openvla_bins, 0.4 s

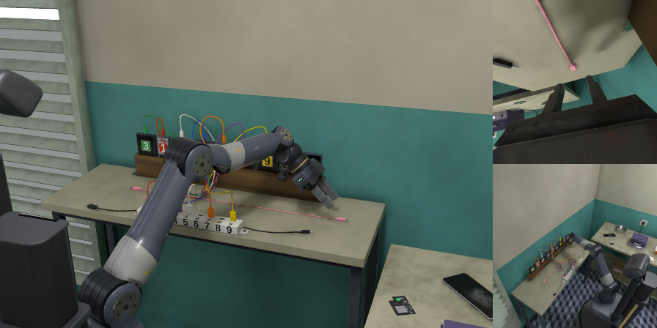R 240 102 1643, 67 74 2, 37 -36 86, 46. Base. Camera 1639, -2 -92 -38

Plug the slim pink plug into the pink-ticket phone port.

133 136 129 127 129 127 39 128 128 128
